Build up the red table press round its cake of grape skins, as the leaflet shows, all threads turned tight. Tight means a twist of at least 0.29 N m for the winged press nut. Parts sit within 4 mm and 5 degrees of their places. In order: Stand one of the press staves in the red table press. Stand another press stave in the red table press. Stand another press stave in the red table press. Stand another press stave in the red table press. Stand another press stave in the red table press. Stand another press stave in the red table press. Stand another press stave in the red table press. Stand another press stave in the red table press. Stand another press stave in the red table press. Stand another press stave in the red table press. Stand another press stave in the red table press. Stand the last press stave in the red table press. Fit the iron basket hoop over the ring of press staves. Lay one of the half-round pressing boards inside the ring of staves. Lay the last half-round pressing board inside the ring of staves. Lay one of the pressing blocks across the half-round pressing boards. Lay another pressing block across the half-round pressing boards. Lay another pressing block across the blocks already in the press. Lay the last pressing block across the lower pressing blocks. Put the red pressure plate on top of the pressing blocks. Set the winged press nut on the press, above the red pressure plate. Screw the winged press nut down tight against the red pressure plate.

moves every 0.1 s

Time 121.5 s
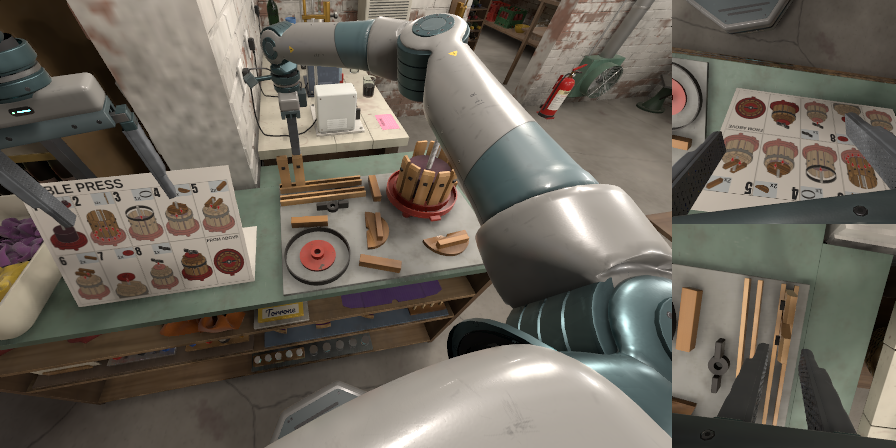C550 R470609417500600500484500599033e539533366 L416571320500600500410500457128e357516262

R501504499
R501510499
R501520499
R501526499
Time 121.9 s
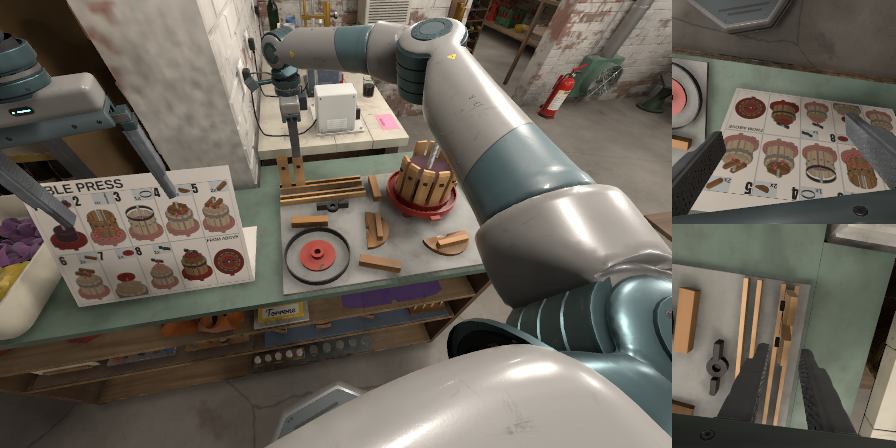C550 R470612417500600500484500599033e539535366 L416571320500600500410500457128e357516262

R501525499
R501520498
R500512498
hold
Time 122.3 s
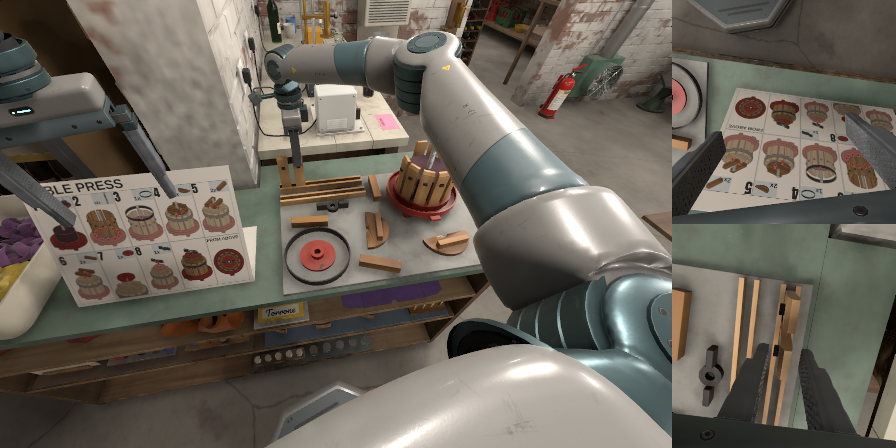C550 R470620417500600500484500599033e539539367 L416571320500600500410500457128e357516261

hold
R501499499499500500467
hold
hold
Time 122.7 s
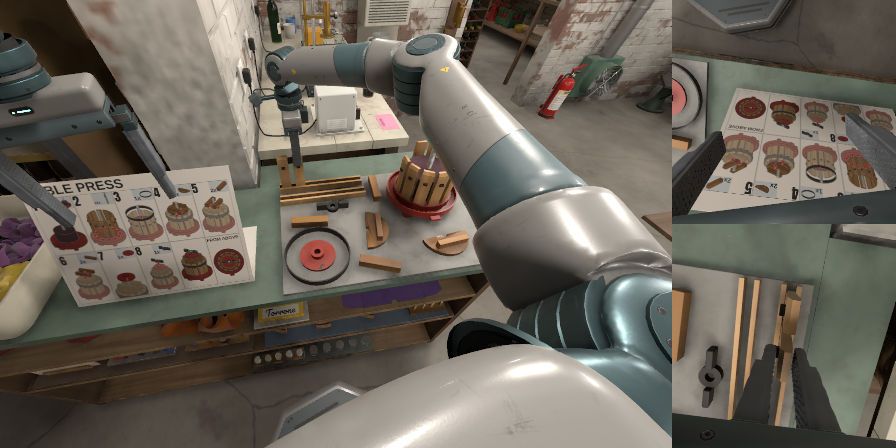C550 R470620417500600500484501599011e538540367 L416571320500600500410500457128e357516262

hold
hold
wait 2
R500493499
R501486499
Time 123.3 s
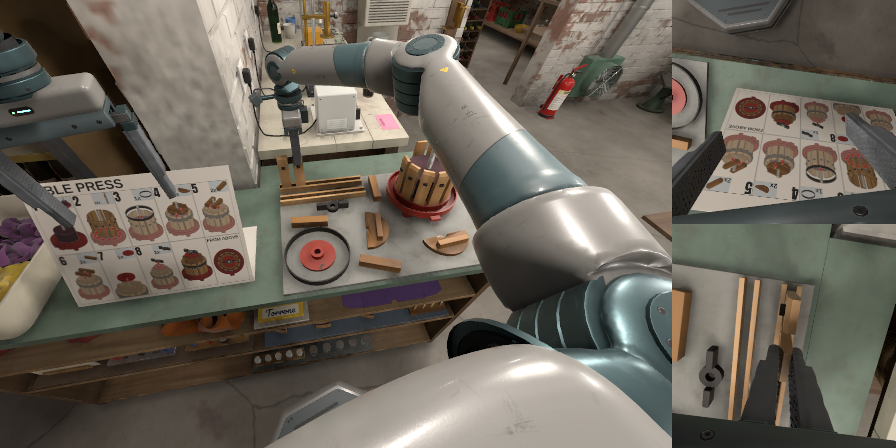C550 R470620417500600499484501599011e538540367 L416571320500600500410500457128e357516261

R503471499501502501500
R509459498501506501500
R522453498500515500500
R536456497500525500500
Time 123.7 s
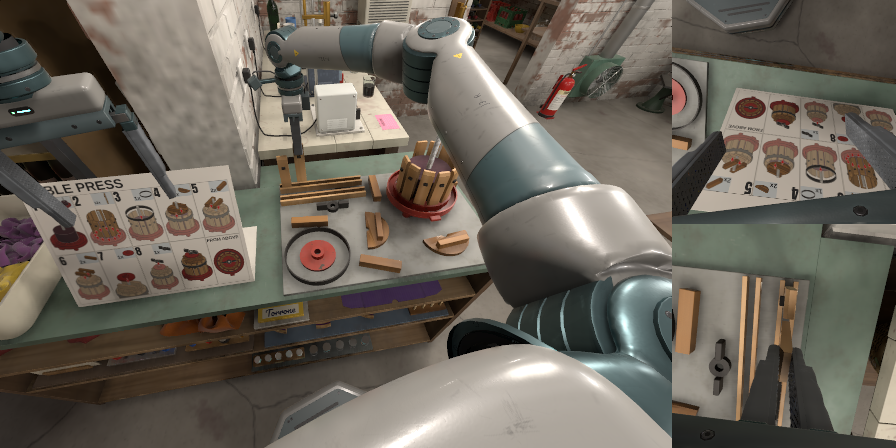C550 R473609417500600500491500600011e542533366 L417571320500600500410500457128e357516261

R550468497500536500500e543477498
R559481496500543500500
R565491496499547500500
R567495495499548500500
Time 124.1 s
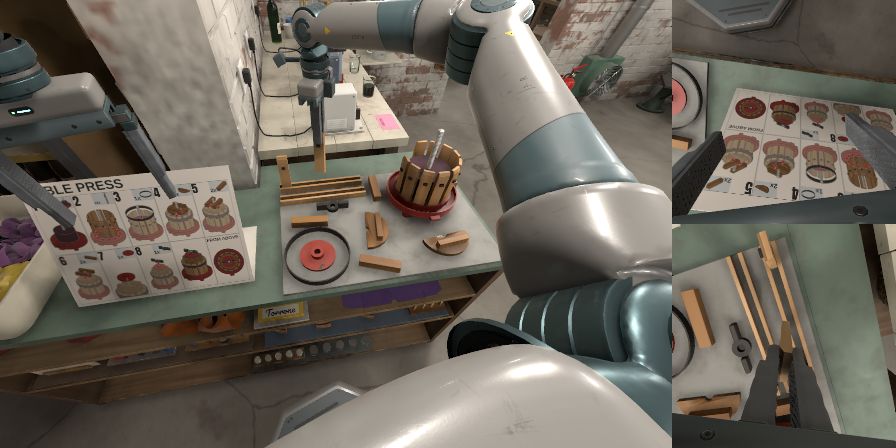C550 R491600416500600501535500593011e560526365 L416571320500600500410500457128e357516262

R567496495499548500500
R566496495500548500500
R566497495499549499500e549495487
R566496496499549499500
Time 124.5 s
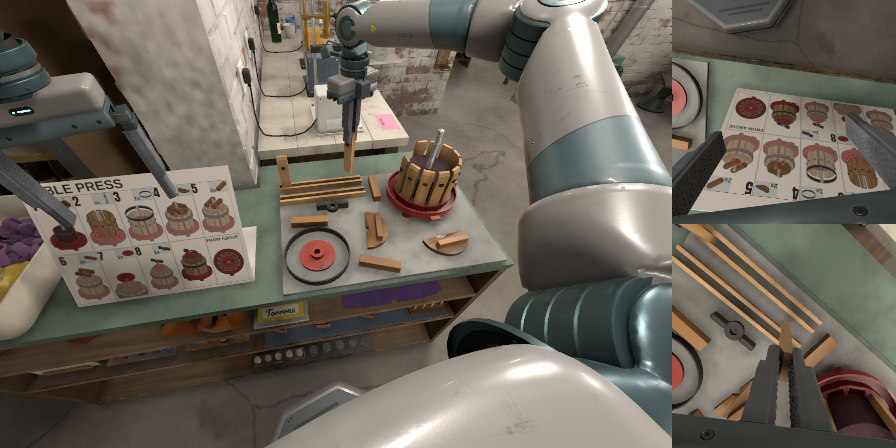C550 R513600415499600500580500560011e580524361 L416571320500600500410500457128e356516261

R566496496499549499500
R566496495500548500500
R565497495500548500500
R563500495500546499500
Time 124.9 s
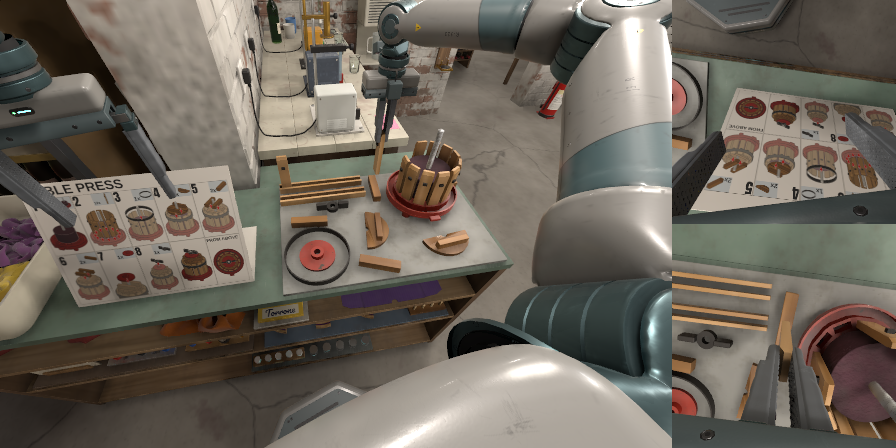C550 R535599414499600500600501508011e597524354 L416571321500600500410500457128e356516262

R554506496500540499500
R542513497500531499500
R526517497500520499500e513507494
R513516498e505505498
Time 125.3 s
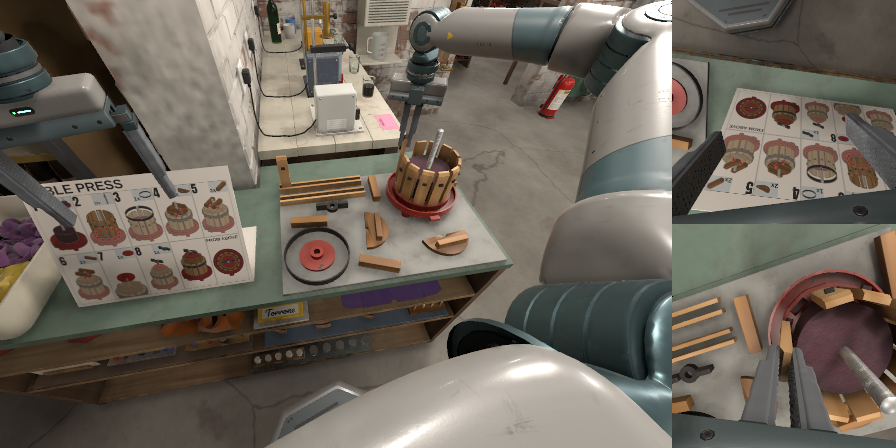C550 R551603413500600500595500468011e607527349 L416571321500600500410500457128e356516262

R505510498500504500500e499501501
Re499502501
hold
R500499499
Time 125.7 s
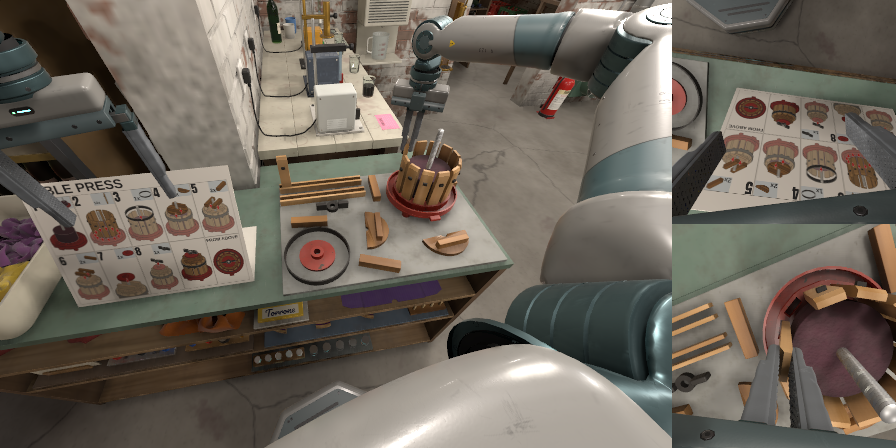C550 R552605413500600500594500465011e608528349 L416571321500600500410500457128e356516262

hold
R499499499
hold
hold
R498498498
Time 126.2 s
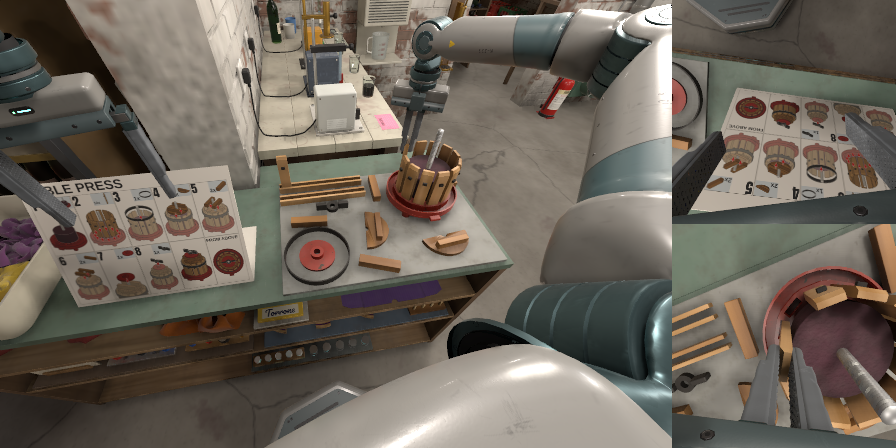C550 R552606413500600500594500465011e608528349 L416571321500600500410500457128e356516262

hold
R498498498
hold
hold
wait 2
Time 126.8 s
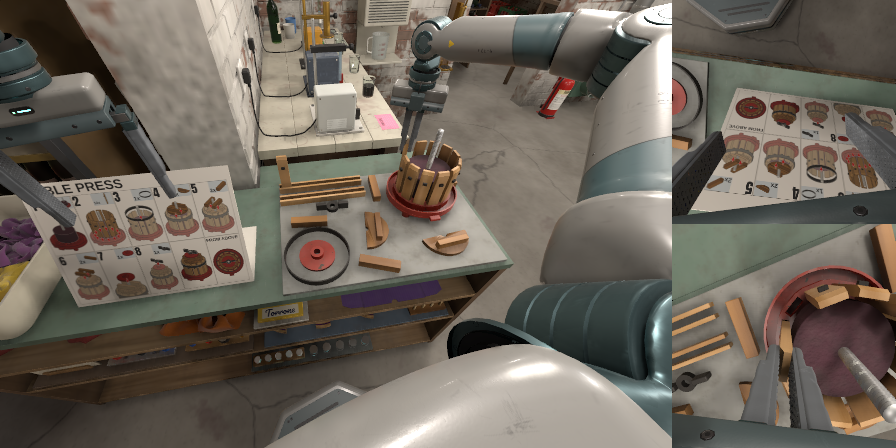C550 R552606413500600500594500465011e608528349 L416571321500600500410500457128e356516262

R499499498
R499500498
R499503498
R500504498
R500505498
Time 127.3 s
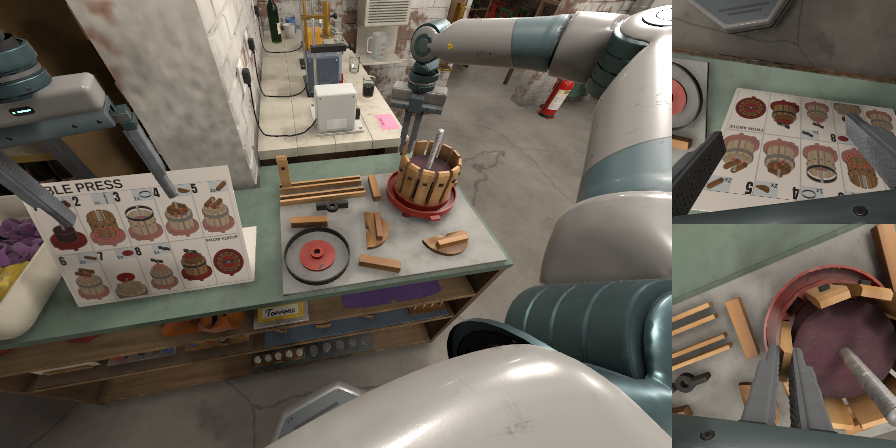C550 R551607413500600500594500465011e608528349 L416571321500600500410500457128e356516262

R500506499
R500506499
R500506499
R499506498
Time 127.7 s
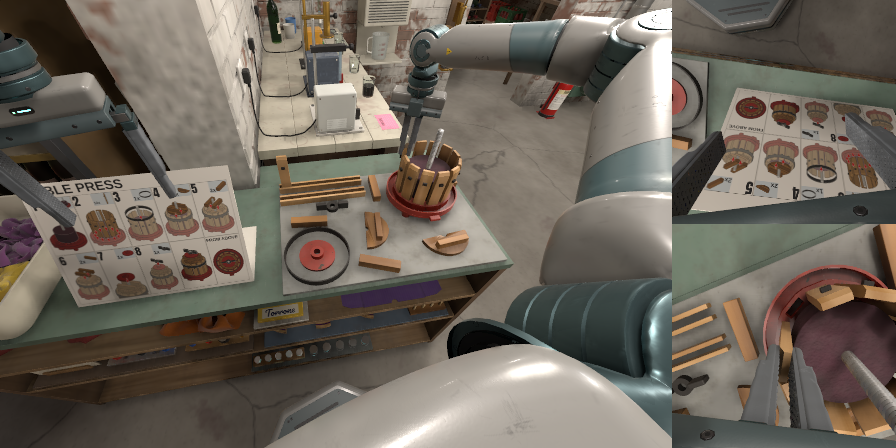C550 R552609413500600500594500465011e608529349 L416571321500600500410500457128e356516262

R499506498
R499505498
R500505498
R500505499
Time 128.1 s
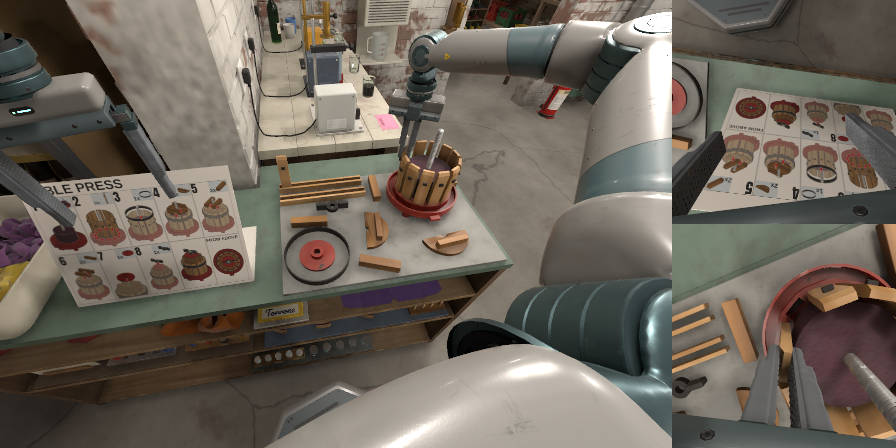C550 R552612413500600500594500465011e608530350 L416571321500600500410500457128e356516262

R500505499
hold
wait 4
R500499498
hold
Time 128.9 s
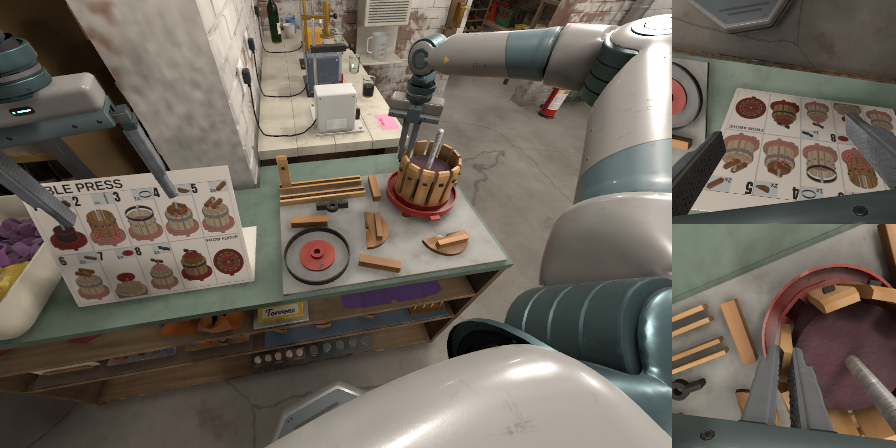C550 R552613413500600500594500465011e608531350 L416571321500600500410500457128e356516262

hold
R500500498500500500522
hold
hold
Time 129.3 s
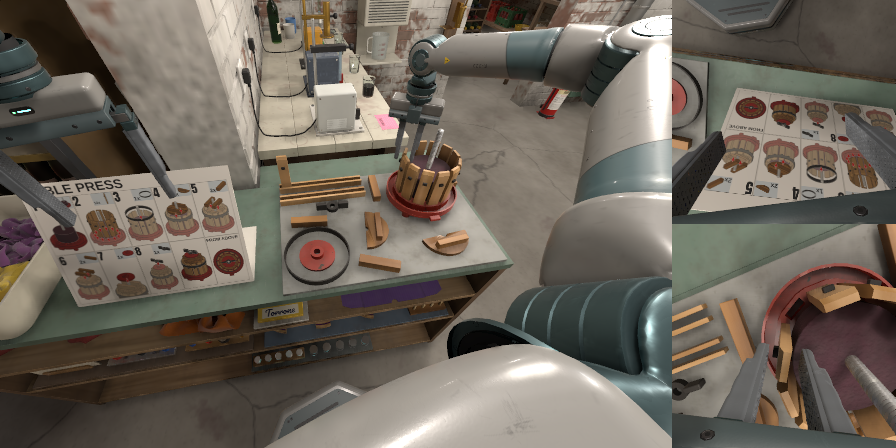C550 R552613413500600500594500465033e608531350 L416571321500600500410500457128e356516262

hold
R500493499
R500482499
R496468499500498500500
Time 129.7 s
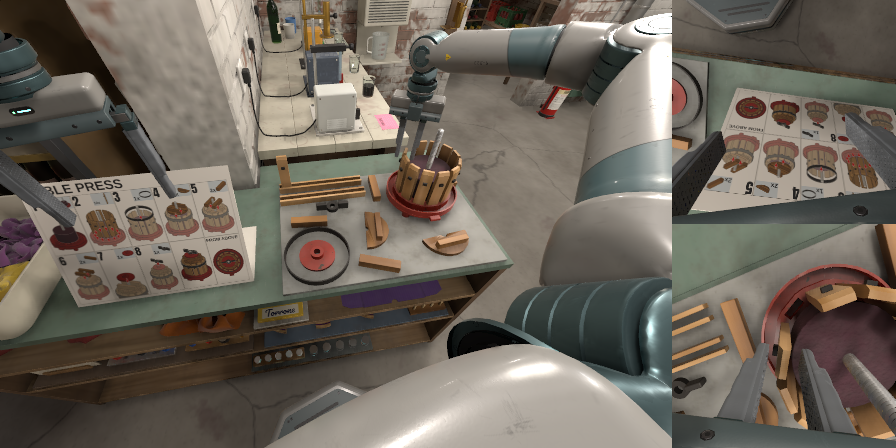C550 R552611413500600500594500465033e608530349 L416571321500600500410500457128e356516262

R489457499500493500500
R476456499500485500500e480480507
R459468499500474499500e468481513
R444483500501465499500
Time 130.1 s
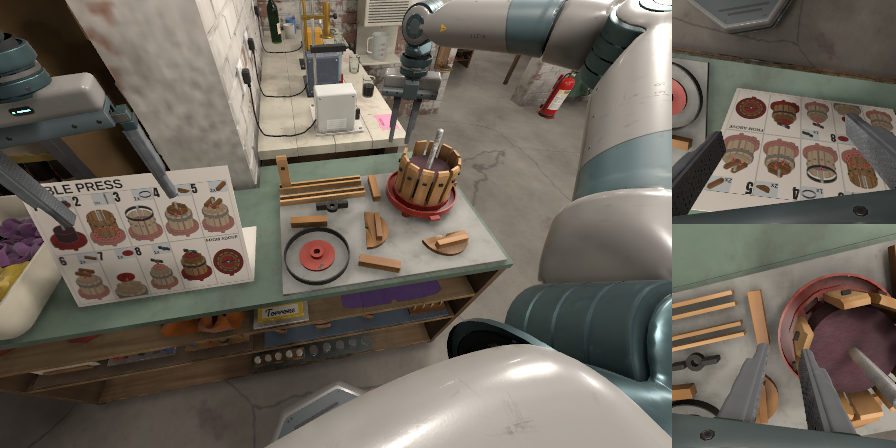C550 R543598413500600500599500484033e604525351 L416571321500600500410500457128e356516262

R436496500500460499500
R433503500500458500500
R433506500500457501500
R433507499500457501500
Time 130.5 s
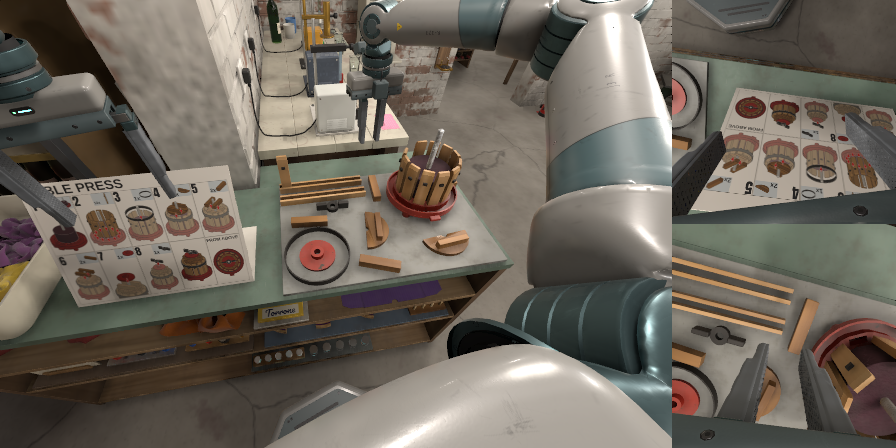C550 R521599413500600500594500533033e588523358 L416571321500600500410500457128e357516262

R433507499500457501500
R433506499500457501500e441506516
R433506500501457501500e440505513
R433507500501457500500
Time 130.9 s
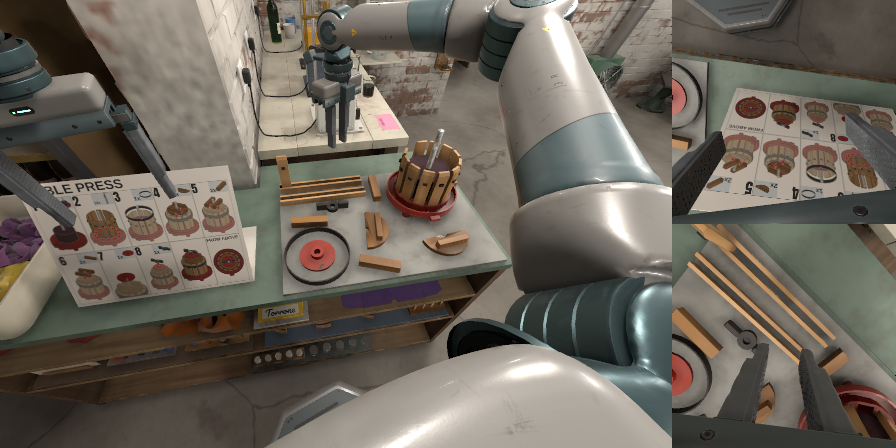C550 R498602414500600499567500574033e570525363 L416571321500600500410500457128e357516262

R433507500501457500500
R433507500500457500500
R433507500500457501500
R435507500500459501500
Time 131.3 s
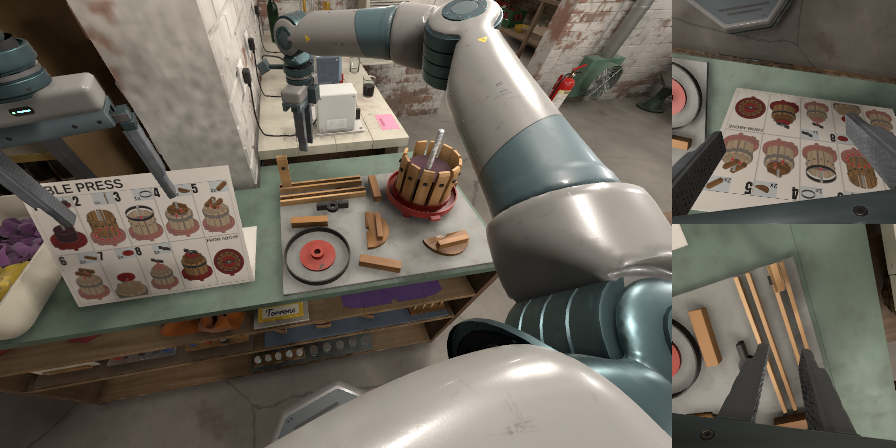C550 R476604415501600499523501597033e548529366 L416571320500600500410500457128e357516262

R441508499501462501500
R450509499501467501500
R465510499501476501500
R479509499501486501500
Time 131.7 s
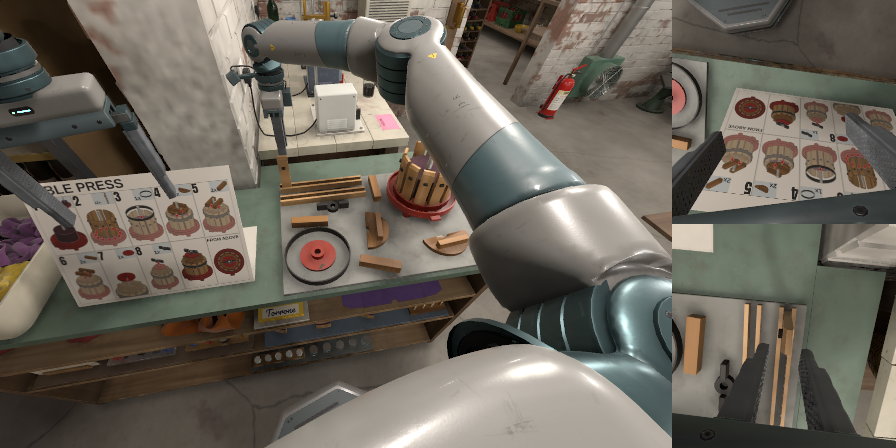C550 R460608415500600499487501599033e530534365 L417571320500600500410500457128e357516262

R491505499501493500500
hold
R500500499
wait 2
R501499499
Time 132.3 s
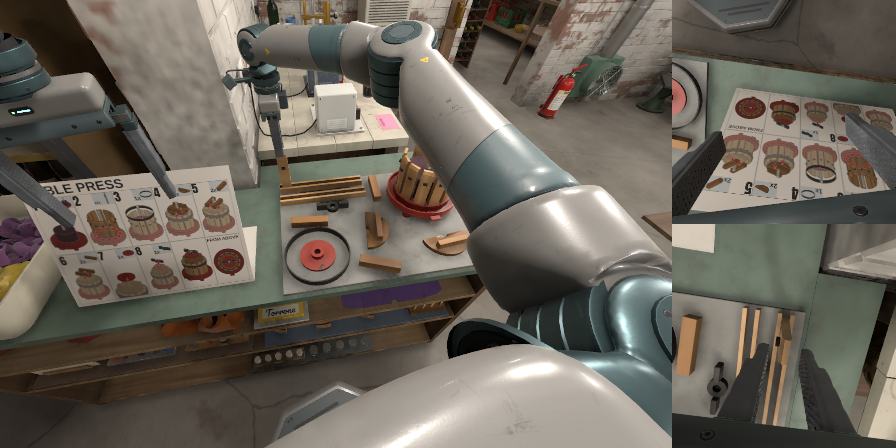C550 R458609415500600500483500599033e527535364 L416571320500600500410500457128e357516262

hold
R502499499
R503498500
hold
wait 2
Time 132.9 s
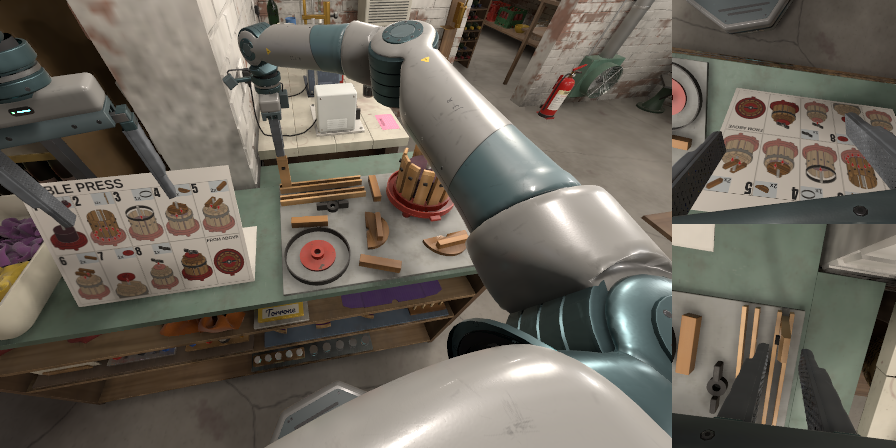C550 R459609415500600500483500599033e527535364 L416571320500600500410500457128e357516262

R501504499
R501510499
R501520498500501500500
R501526498
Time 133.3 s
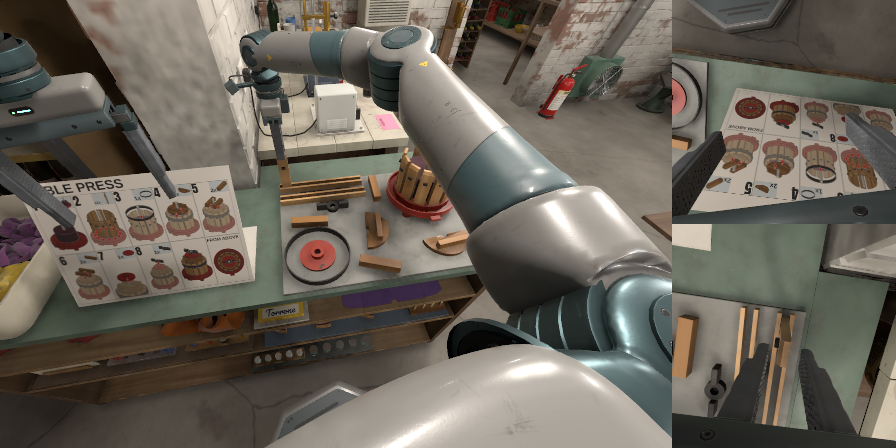C550 R459613415500600500484500599033e527537364 L416571320500600500410500457128e357516262

R501526498
R500520499
R501512499
R501504499500500501500
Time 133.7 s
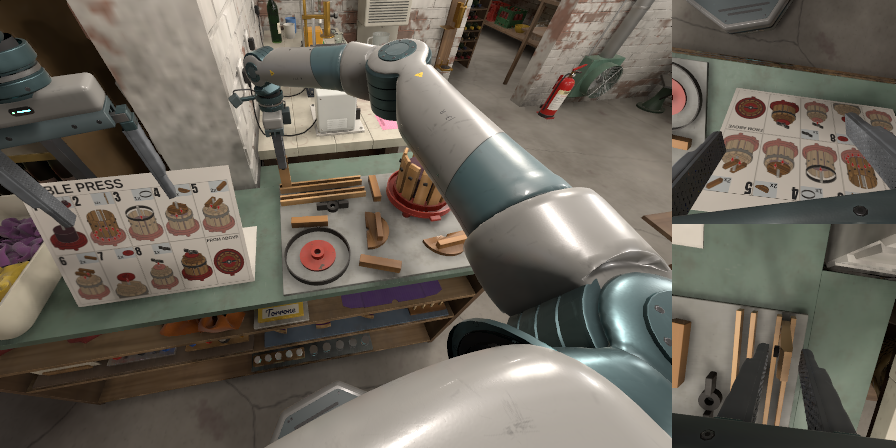C550 R459620415501600500484500599033e527541365 L416571320500600500410500457128e357516261

R501500499
R501499499500500501467
hold
hold
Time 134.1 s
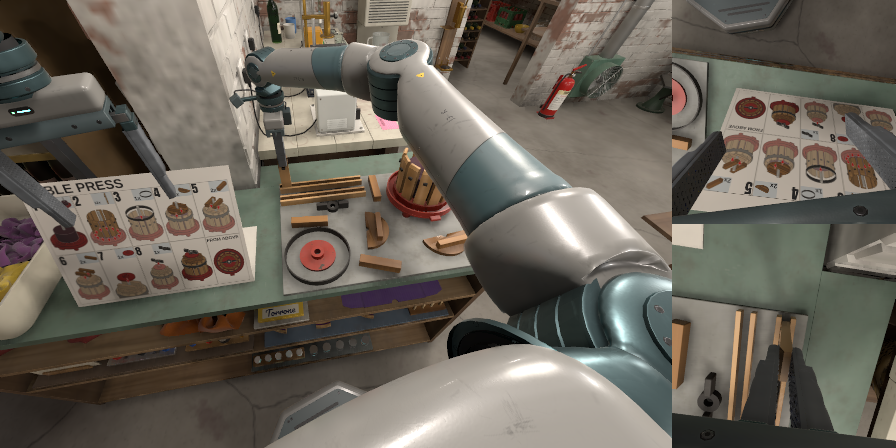C550 R459620415500600500484500599011e528541365 L416571320500600500410500457128e357516262

hold
hold
hold
hold
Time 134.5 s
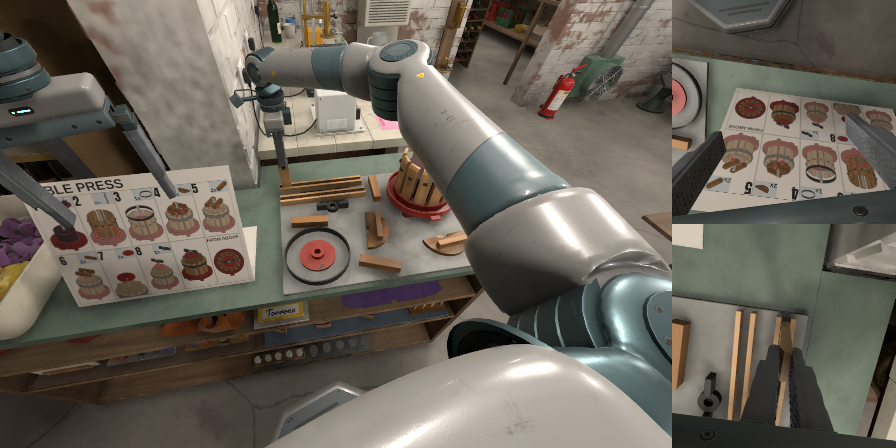C550 R459620415500600500484500599011e528541365 L416571320500600500410500457128e357516262

hold
hold
R500493498
R501485498
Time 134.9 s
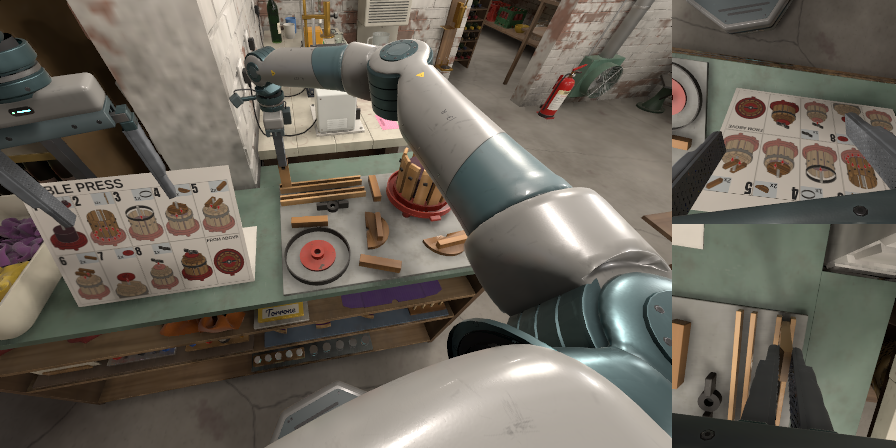C550 R459619415500600500484500599011e528541365 L416571320500600500410500457128e357516261

R502470499500501500500
R505457499500503500500
R512446500500509500500
R522443500500516500500e514468498
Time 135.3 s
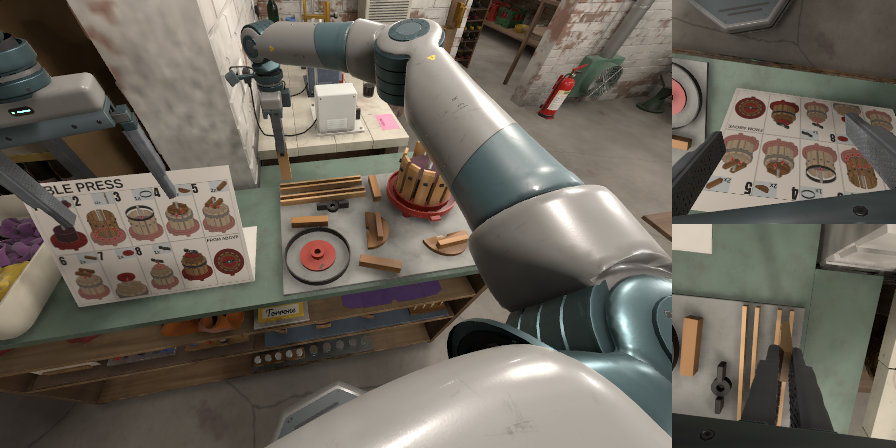C550 R461605415500600500490500600011e530535364 L417571320500600500410500457128e357516261

R536448501500526499500e527468498
R548457501499535499500e538473499
R558467503499542500500e547477500
R562472503499545500500e550481499
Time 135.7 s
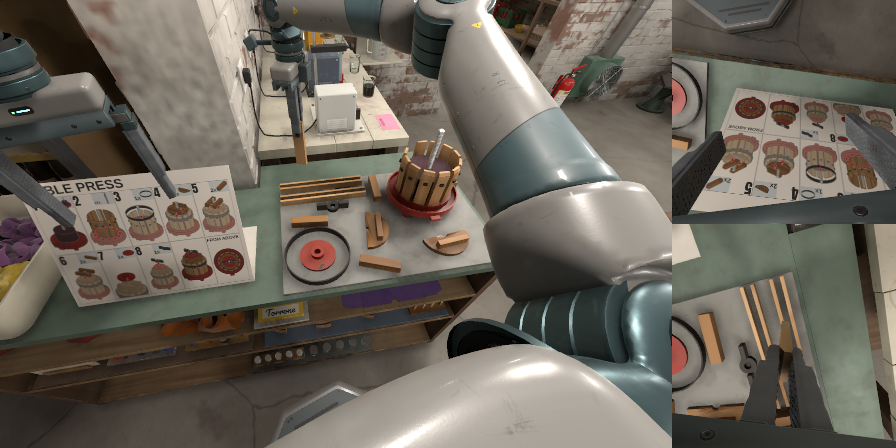C550 R476591416500600500530500595011e542524364 L416571320500600500410500457128e357516262

R564475503500547500500
R564476502500547500500
R564477502500548499500
R563477502499548499500
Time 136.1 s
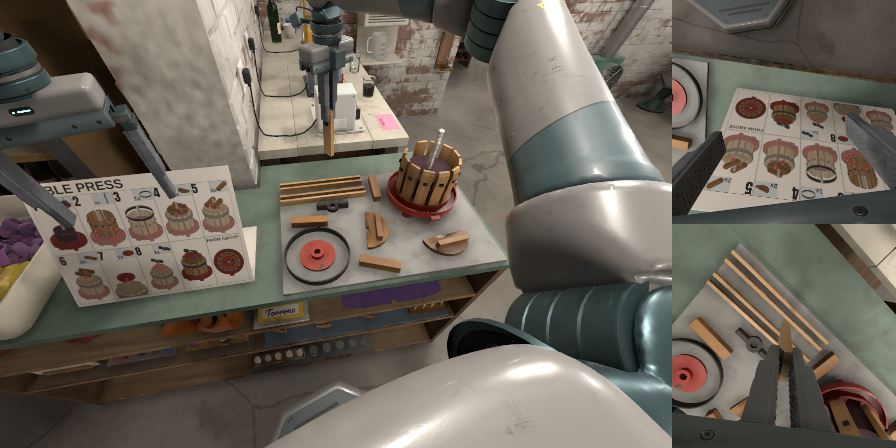C550 R498584417500600500576500565011e561518362 L416571320500600500410500457128e357516262

R563476503499548500500
R563476503500547500500
R564476503500547500500e540488487
R563476502500547499500
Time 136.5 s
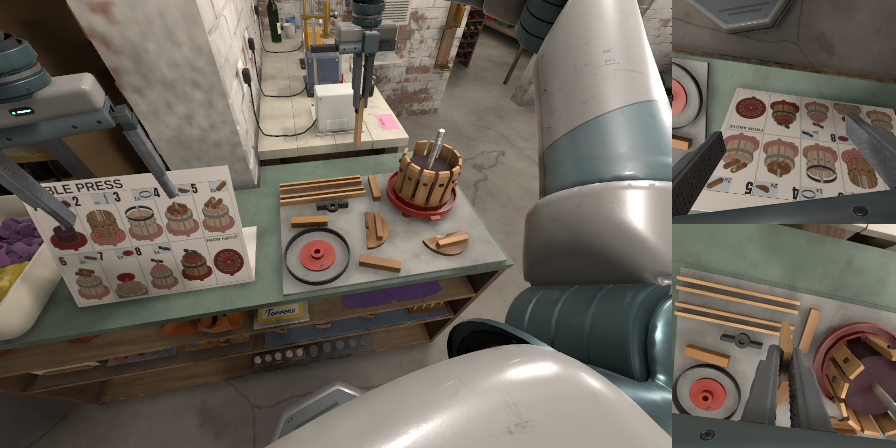C550 R519576419499600500599501515011e577514358 L416571320500600500410500457128e356516261

R563476502500548499500
R563476502500548499500
R563477503500548499500
R563480503500547500500
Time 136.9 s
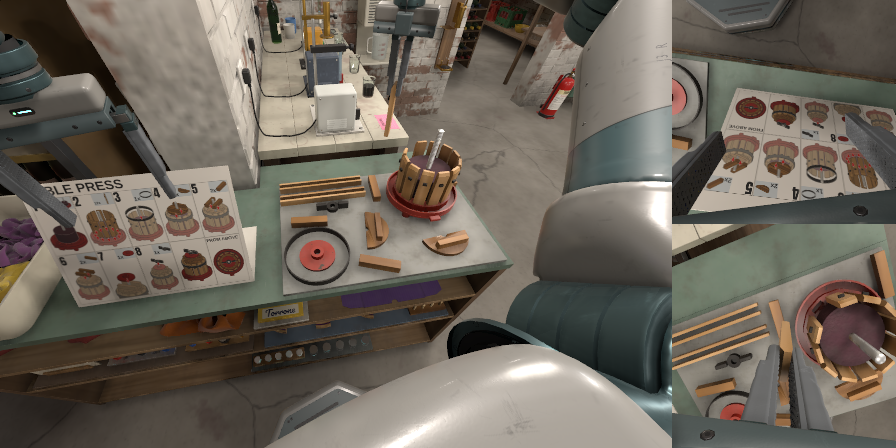C550 R540569420500600500592500460011e590511353 L416571321500600500410500457128e356516262

R559494502500545500500
R554512501500540499500
R538534501500529499500e522515494
R523551500500518499500e516520499
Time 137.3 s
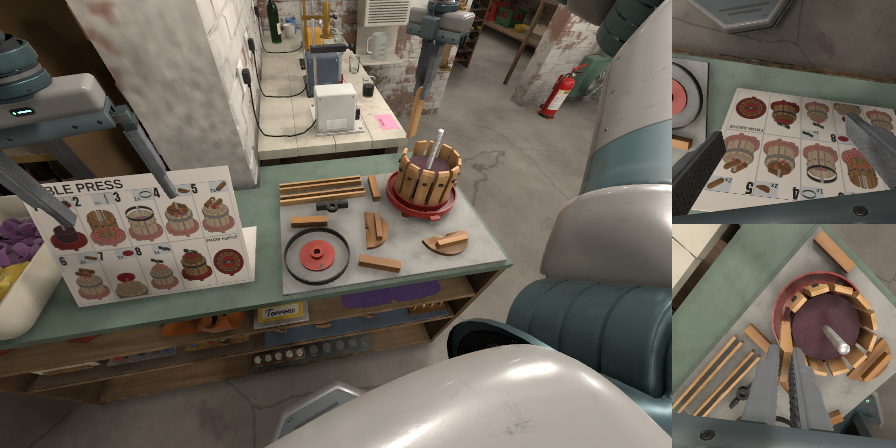C550 R557574421500600500567500426011e600513349 L416571321500600500410500457128e356516262

R509561499e512528503
R503564498e509534507
R500561498
R500555498
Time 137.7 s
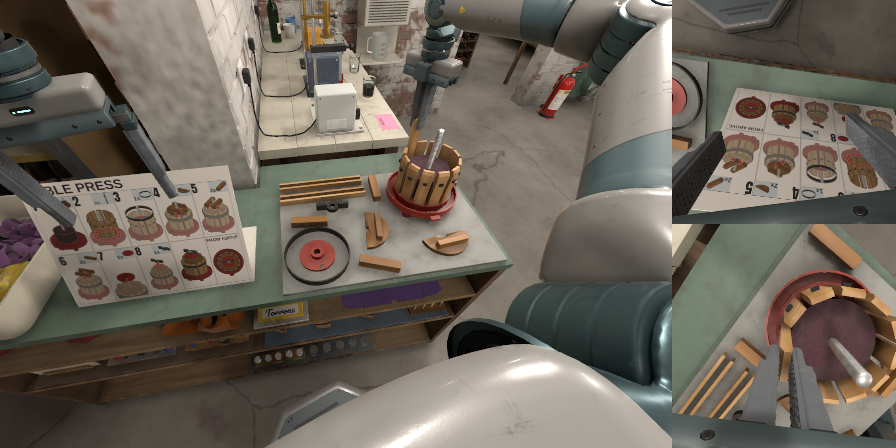C550 R558595421501600500563499423011e605523350 L416571321500600500410500457128e356516262

R500542498
R500529498
R499515498
hold
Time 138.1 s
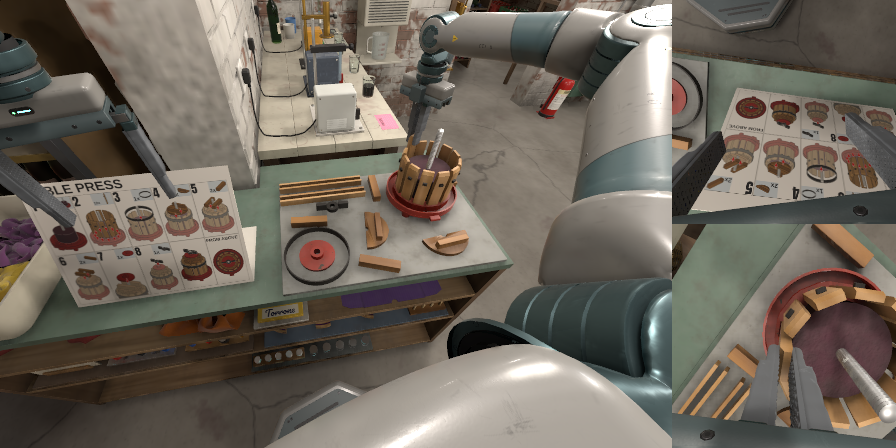C550 R558605421500600500563500423011e606528350 L416571321500600500410500457128e356516262

hold
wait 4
R498498498
hold
hold
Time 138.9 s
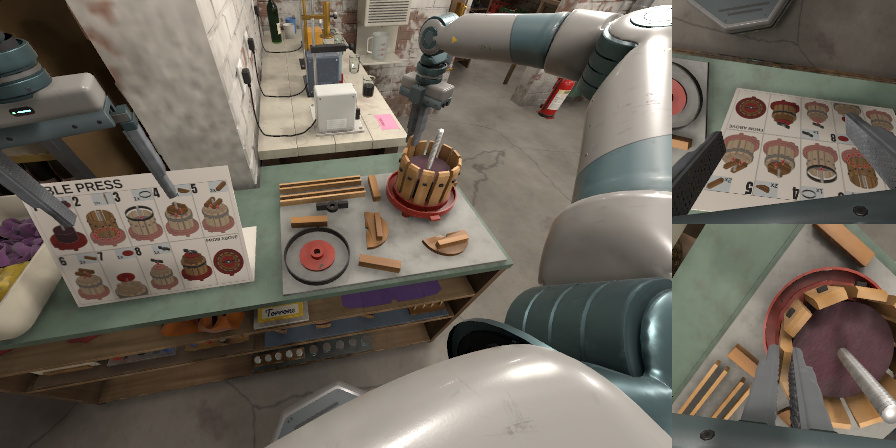C550 R558606421500600500563500423011e606529351 L416571321500600500410500457128e356516262

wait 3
R499499499
R499501499
R499503498
R499504498
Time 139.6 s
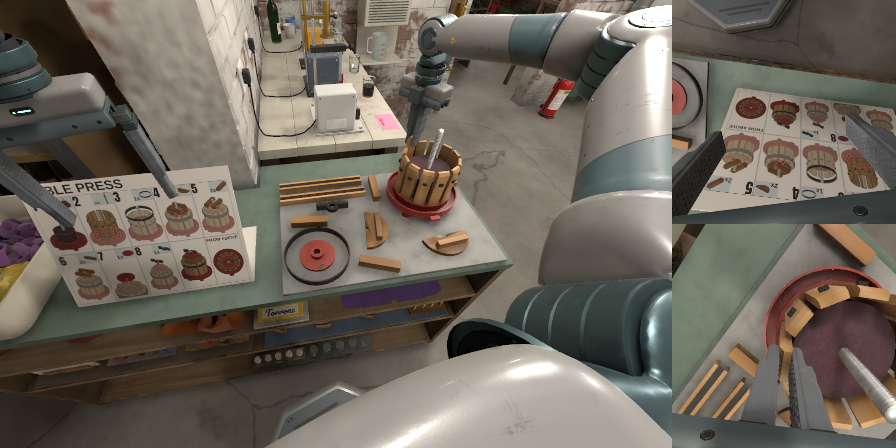C550 R557606421500600500564500423011e606529351 L416571321500600500410500457128e356516262

R499505498
R499505499
R500506499
R500506499
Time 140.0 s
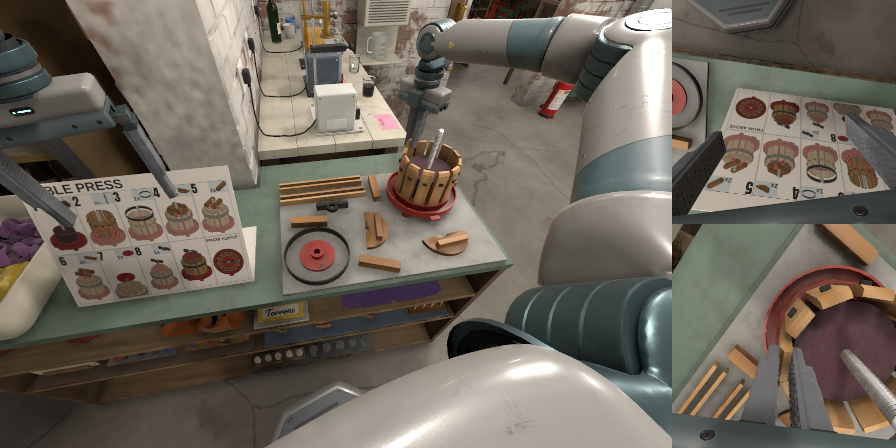C550 R557608421500600500564500423011e605530351 L416571321500600500410500457128e356516262

R500506498
R500506498
R500506498
R500505499
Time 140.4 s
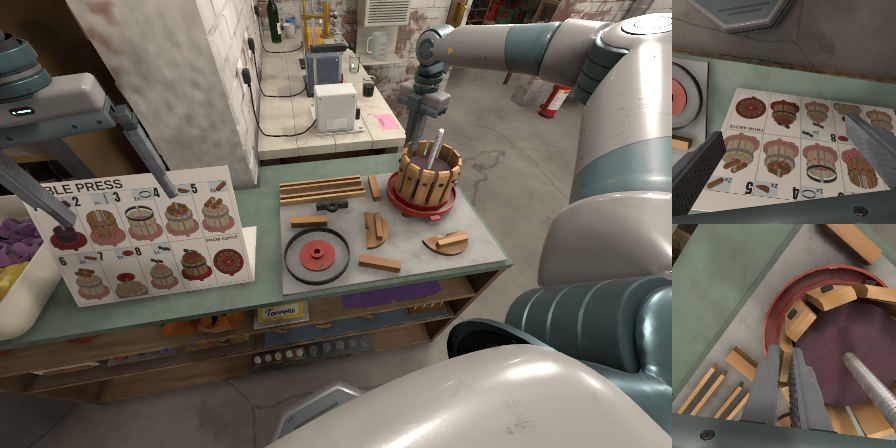C550 R557611421500600500564500423011e606531351 L416571321500600500410500457128e356516262

R499505499
R499504499
hold
hold
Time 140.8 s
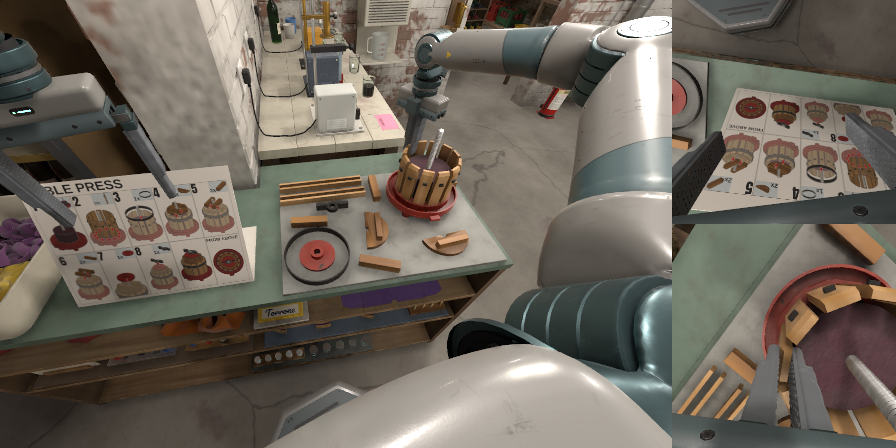C550 R557613421500600500563500423011e605532351 L416571321500600500410500457128e356516262

hold
hold
hold
R500499498500500500522
hold
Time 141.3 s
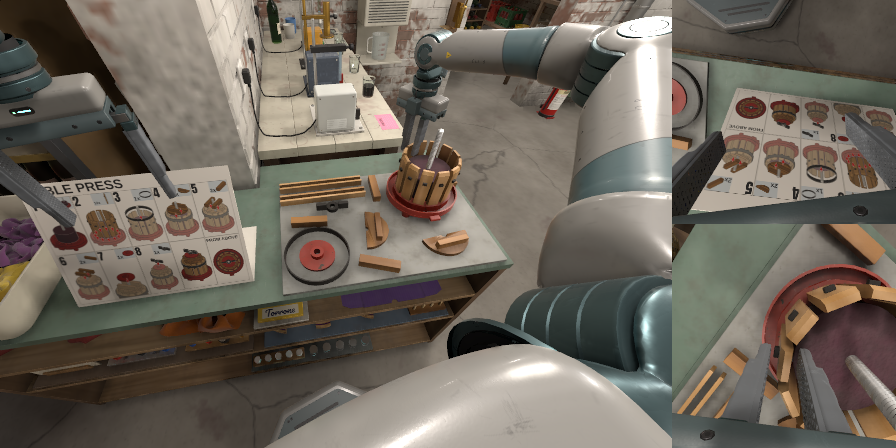C550 R557613421500600500564500423033e605532351 L416571321500600500410500457128e356516262

hold
hold
R500492499
R499480499
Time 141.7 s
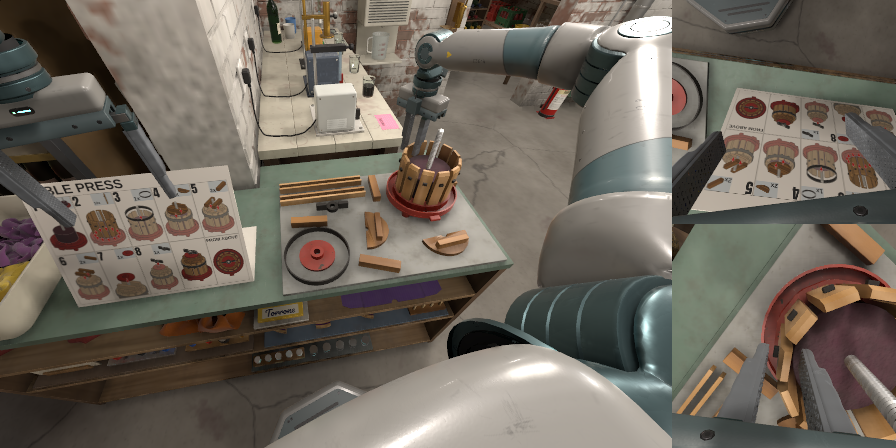C550 R558612421500600500564500423033e606532351 L416571321500600500410500457128e356516262

R497466496500499500500
R493455489500496500500
R485457477500492500493e503481493
R477469463500487500500e506484492
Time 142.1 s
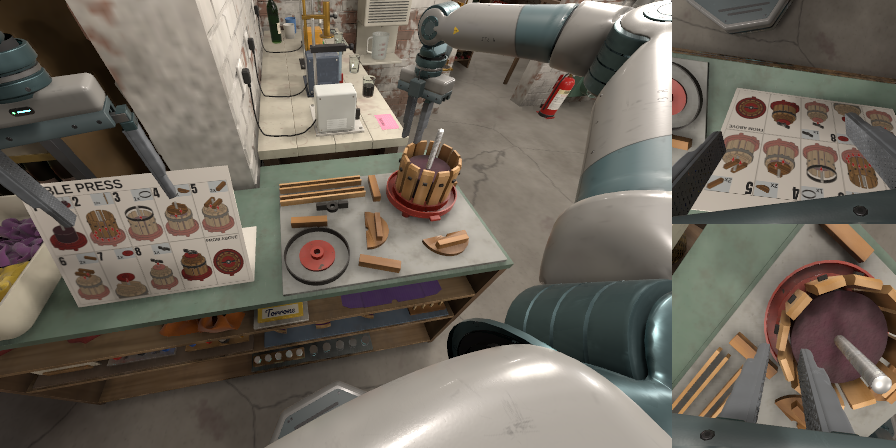C550 R554599417500600500568500426026e607527350 L416571321500600500410500457128e356516262

R469485452500482500500
R465498447500480500500
R464507445499479500500
R464512445499479500500
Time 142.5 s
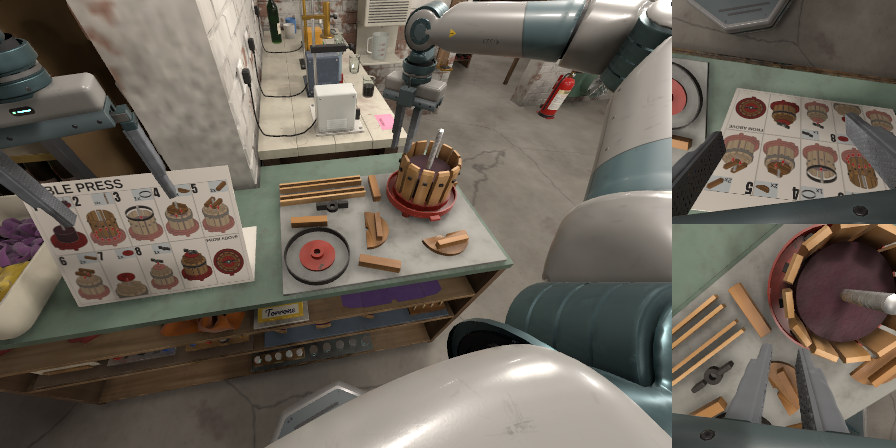C550 R543599400501600501583500444026e610525347 L416571321500600500410500457128e356516262

R464514445499479500500e497500502
R464515445499479501500e493499504
R464515445499480501500
R464516445499480501500
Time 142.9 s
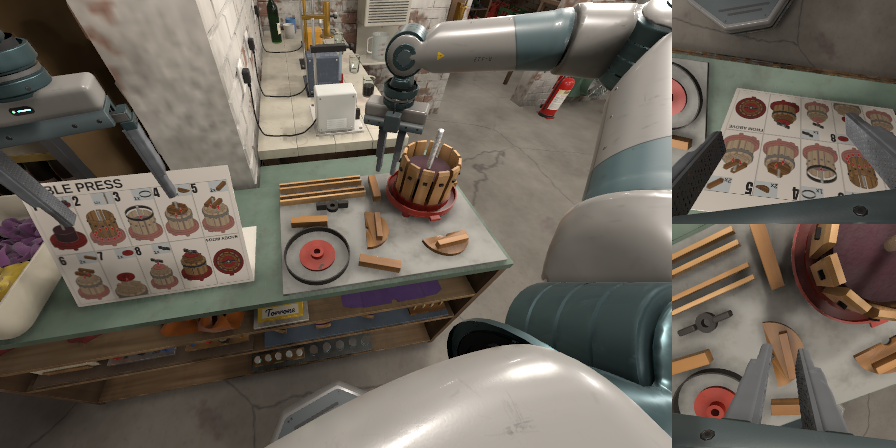C550 R531604382500600501594500465026e609524348 L416571321500600500410500457128e356516262

R464517445499480500500
R464519445499480500500
R465523447499480500500e473500516
R467527449500481501500e470500516
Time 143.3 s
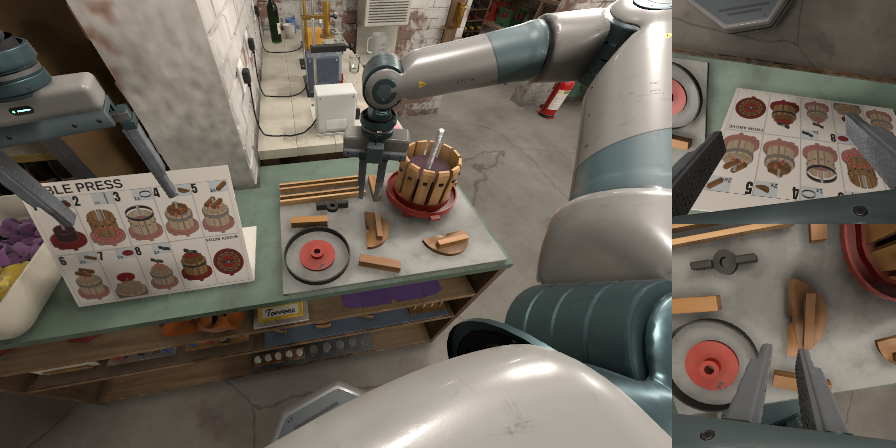C550 R519611365501600500599499488026e602524352 L416571321500600500410500457128e356516262

R470534453499482501500
R473541458499484501500
R479547467499488501500
R486550477500492501500
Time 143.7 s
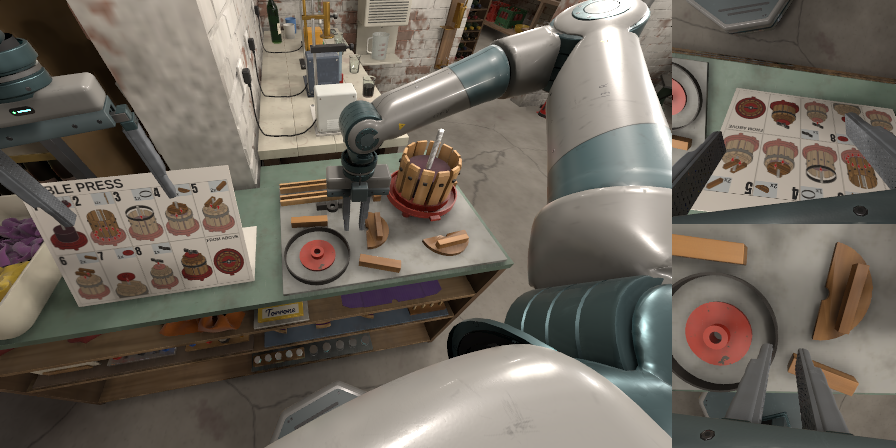C550 R511625352500600500600500505026e591528358 L416571321500600500410500457128e357516262

R492544486500495500500
R497534492e487518508
R498521496e492511505
Re497506503
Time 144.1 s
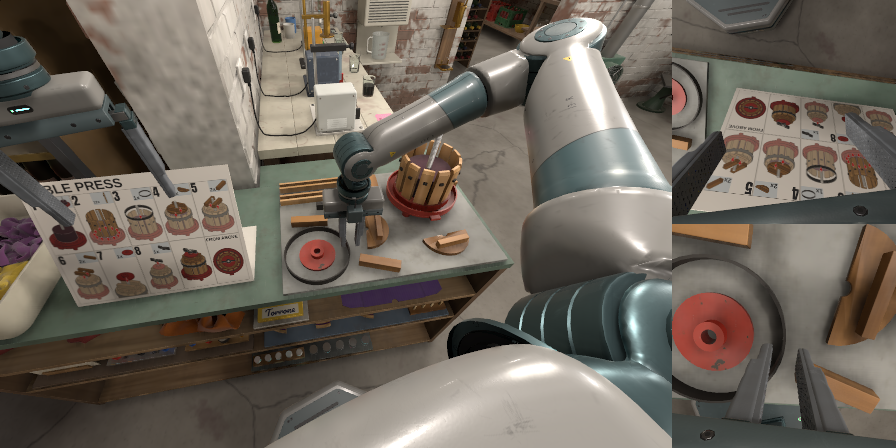C550 R509636349501600500600499508026e586534361 L416570321500600500410500457128e357516262

R500503499
hold
hold
hold
hold
